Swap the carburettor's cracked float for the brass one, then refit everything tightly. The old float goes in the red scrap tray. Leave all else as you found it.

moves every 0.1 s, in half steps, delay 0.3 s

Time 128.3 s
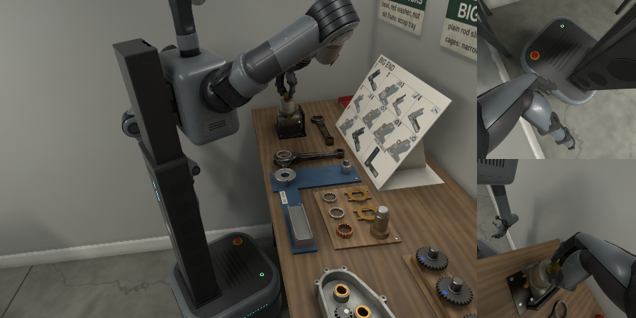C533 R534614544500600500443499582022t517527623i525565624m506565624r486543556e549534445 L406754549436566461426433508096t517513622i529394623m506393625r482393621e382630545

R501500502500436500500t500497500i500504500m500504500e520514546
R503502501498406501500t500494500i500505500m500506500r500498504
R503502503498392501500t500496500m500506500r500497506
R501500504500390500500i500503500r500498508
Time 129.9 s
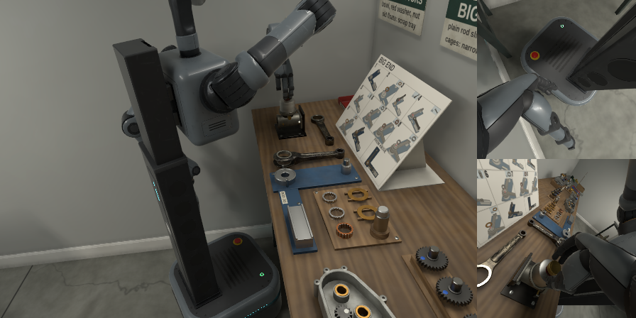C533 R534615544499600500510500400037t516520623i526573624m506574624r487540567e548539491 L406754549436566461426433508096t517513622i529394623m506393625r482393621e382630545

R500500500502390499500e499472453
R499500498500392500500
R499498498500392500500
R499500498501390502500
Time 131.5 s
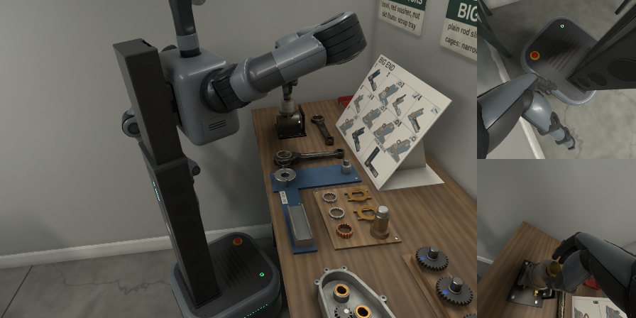C533 R535614544501600501518499598037t516520623i526573624m506574624r487540567e551544437 L406754549436566461426433508096t517513622i529394623m506393625r482393621e382630545

Rt500511500i499490500m500489500
Rt501506499i500498500m500498500
Rt502519495i499492498m500493497r500500497
Rt504532487i499487495m500488494
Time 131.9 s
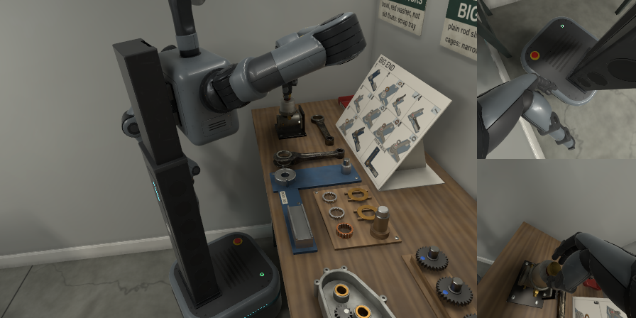C533 R534614544500600500518500598032t516522623i526571624m506571624r487540567e551544437 L406754549436566461426433508096t517513622i529394623m506393625r482393621e382630545

Rt505539482i499482494m500483492r500500497
R499498503500514500500t505537483m500484493r500500497e495482508
R500498504498536501500t505537483i498481494m500482493r500500497
R500498504497558499500r500500497
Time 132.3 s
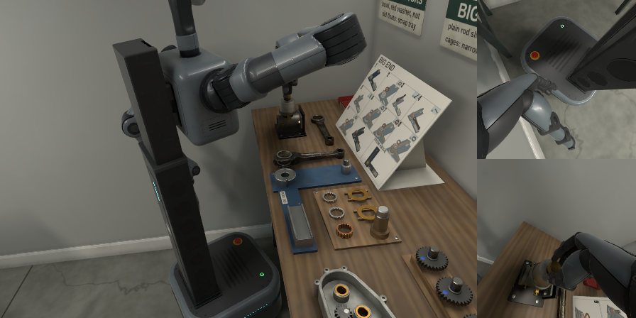C533 R534615543500600500518500598021t517529622i525567623m506567623r487540564e551544437 L406754549436566461426433508096t517513622i529394623m506393625r482393621e382630545

R501498504499576498500r500500497
R501498504501588497500t507536483i499483494m500483493
R501500504499598498500t507534485i499485495m500484494r500501497e491452604
R501500504499608498500t506532487i499486496m500486495
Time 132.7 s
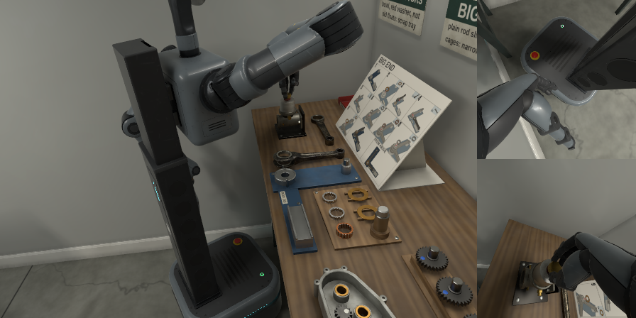C533 R534615544499600500548501588020t515529623i525566624m506567623r487540561e550539441 L406754549436566461426433508096t517513622i529394623m506393625r482393621e382630545

R501498504499610498500t506530488
R503500503499610498500t506529489i499487496m500487495r500501499e479484616
R503500501499610498500t506527490m500487495
R503500501497610499500t505526490i499489496m500488495r500501499
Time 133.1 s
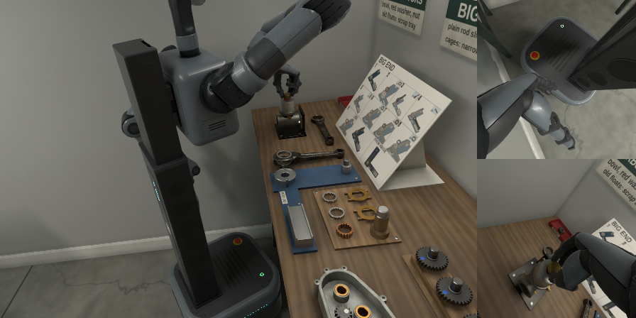C533 R534615544499600500595500532020t515529623i525566624m506567624r487541557e549530461 L406754549436566461426433508096t517513622i529394623m506393625r482393621e382630545

R503500501498610501500t505525491m500489496e489518571
R503500501500612500500i499489497
R500500500500612500500t505526490i499488496m500488495
R500500500500610500500t505527490i499487496
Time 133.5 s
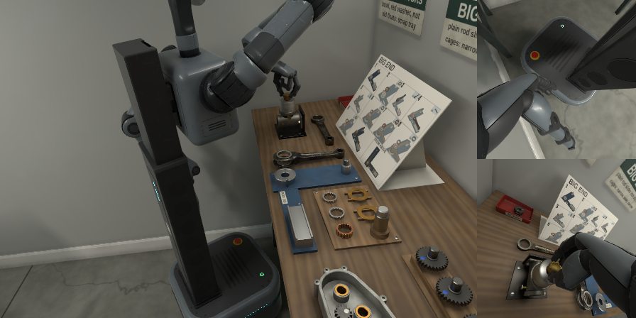C533 R534615544500600500589500454020t516529623i525566624m506566624r486542557e545529483 L406754549436566461426433508096t517513622i529394623m506393625r482393621e382630545

R502500499500608500500e513526512
R500500500500608500500t504528489i499486496m500487495
R499500498500610500500t504529488i499485495
R499500498500610500500e524518467
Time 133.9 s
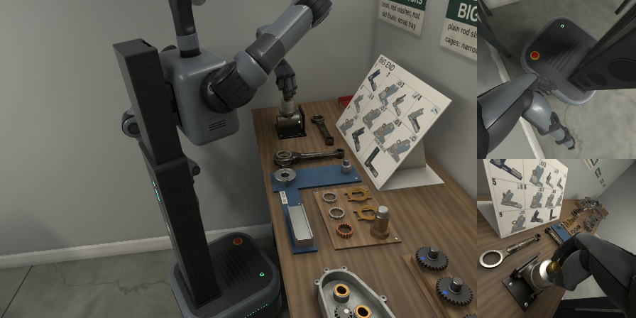C533 R534615544500600500526500403020t517529623i525567624m506566624r486542556e546535492 L406754549436566461426433508096t517513622i529394623m506393625r482393621e382630545

R499500498500610500500
R497500499502608499500
R497500499502608499500e521500427
R497498499500610500500
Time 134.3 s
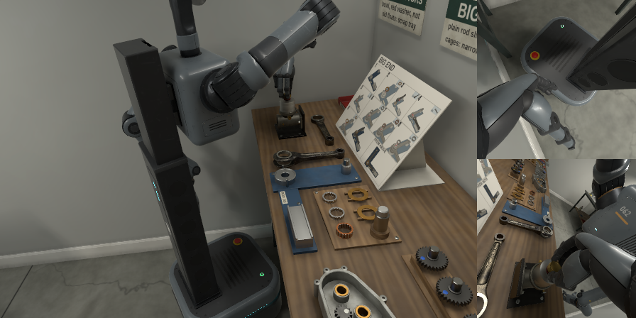C533 R535615544500600500447500415020t517530623i525567624m506566624r486542556e550540489 L406754549436566461426433508096t517513622i529394623m506393625r482393621e382630545

R496498500500610500500
R496498500502610499500e500486406
R494498502502610499500
R495498504499610498500t509529489i499487496m500486494
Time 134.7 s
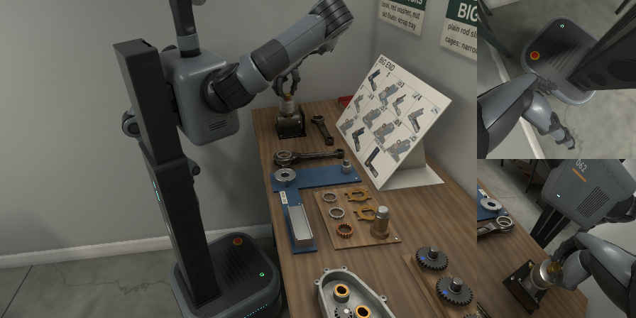C533 R535615544500600500402500480020t515530622i525566624m506567624r486542556e554540474 L406754549436566461426433508096t517513622i529394623m506393625r482393621e382630545

R497498503499610498500
R498498505502600499500t514528490i499489497m500487495e462466431
R496498501502560499500m500490496
R495498498502524499500t516526491m500493497
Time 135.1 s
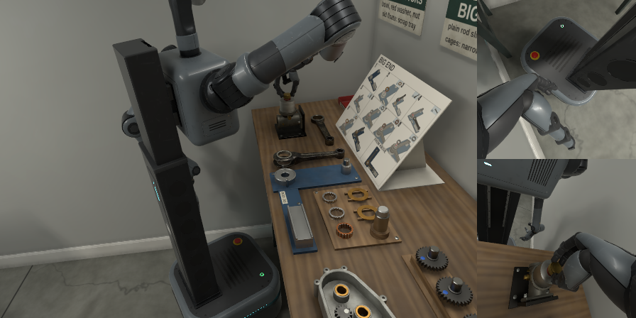C533 R535615543500600499418500557020t509529622i525565624m506567624r486542556e553537455 L406754549436566461426433508096t517513622i529394623m506393625r482393621e382630545

Rt515523492i499488496m500498499
R489498494t515520493i499489496m499500500
R489498494497498499500t511514496i499492498
Rt502504499i500497500
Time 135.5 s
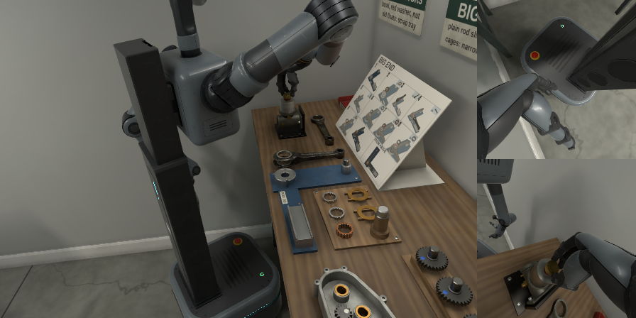C533 R536615545499600501445499584016t511530622i525566624m506560622r486542556e548532446 L406754549436566461426433508096t517513622i529394623m506393625r482393621e382630545

R490496495t499500500i500499500
R490496495t499499500i500501500m500500499
Ri500502500m500501500
R494496496t500500499i500503500m500502500
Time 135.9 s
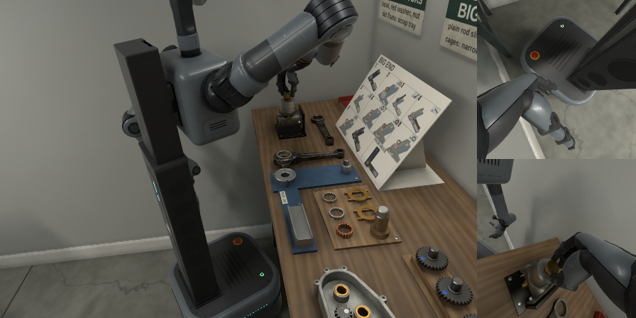C533 R535614544499600501445499584019t511528622i525567625m506562622r486542556e547532446 L406754549436566461426433508096t517513622i529394623m506393625r482393621e382630545

R496492495499494498500t502494500i501506500m500507501r500499502
R494480496499488498500t505487500i501511500m500516501r500499505
R494464496499482498500t506482501i501515500m500523501r500497506
R489442494500476500500t504482501i502518500m500521501r500498506
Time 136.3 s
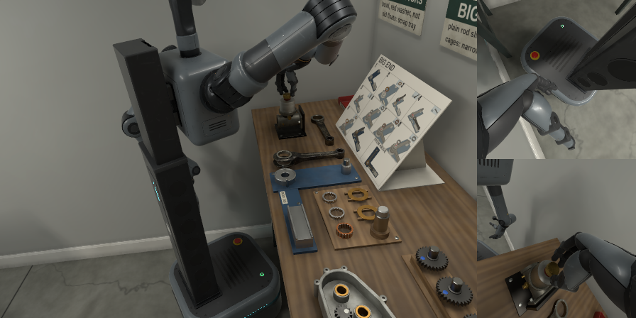C533 R535613544499600500445499584024t510526622i526570625m506564622r486542556e547532445 L406754549436566461426433508096t517513622i529394623m506393625r482393621e382630545

R482426492498470501500i501512500m500512501r500499505
R477416490498468501500t501494500i500505500r500501504
R474416489500470500500
R479424489500470500500
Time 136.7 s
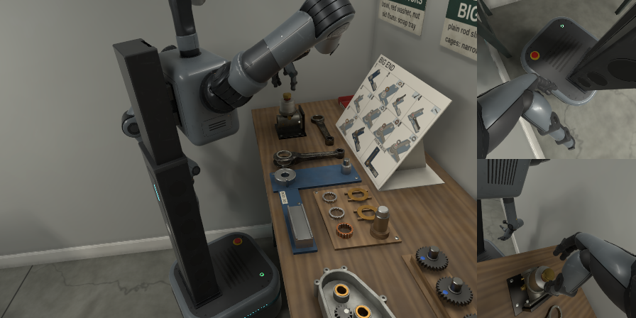C533 R532604543500600500434499575064t516507624i527588625m506588624r487540563e546531444 L406754549436566461426433508096t517513622i529394623m506393625r482393621e382630545

R481436490498470501500r500500501
R487452494498470501500
R490468497498474501500
R496484500499484503500
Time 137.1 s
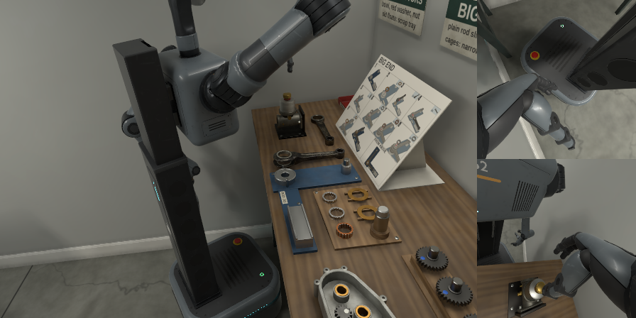C533 R527587540500600500418500558070t516504623i528590625m506590625r487541566e543528443 L406754549436566461426433508096t517513622i529394623m506393625r482393621e382630545

hold
R499500498
hold
R500500500
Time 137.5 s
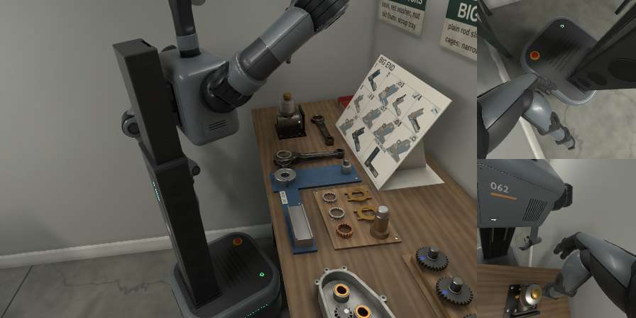C533 R526580540499600500410499544070t516503623i528590625m506590625r487540567e543527446 L406754549436566461426433508096t517513622i529394623m506393625r482393621e382630545

hold
hold
hold
hold
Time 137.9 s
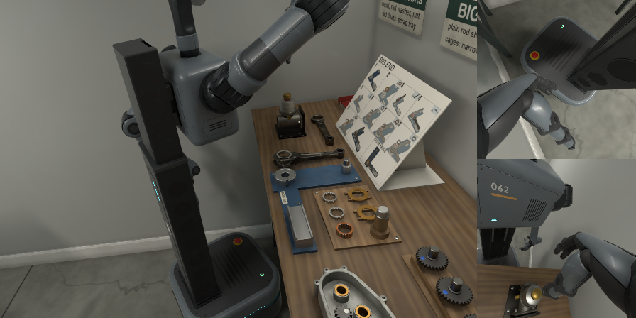C533 R525580540499600500410499544070t516503623i528590625m506590625r487540567e543527447 L406754549436566461426433508096t517513622i529394623m506393625r482393621e382630545

hold
hold
hold
hold
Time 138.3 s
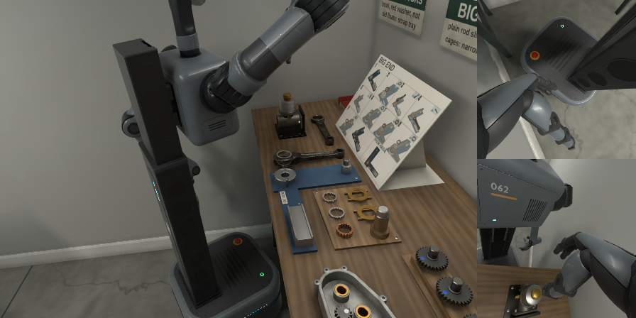C533 R526580540499600500410499544070t516503623i528590625m506590625r487540567e543527447 L406754549436566461426433508096t517513622i529394623m506393625r482393621e382630545

hold
hold
hold
hold
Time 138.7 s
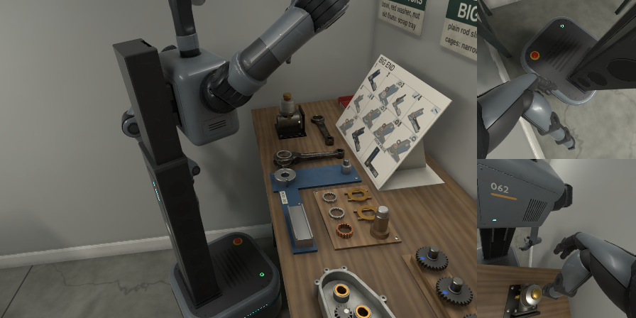C533 R526580540499600500410499544070t516503623i528590625m506590625r487540567e543527447 L406754549436566461426433508096t517513622i529394623m506393625r482393621e382630545

done
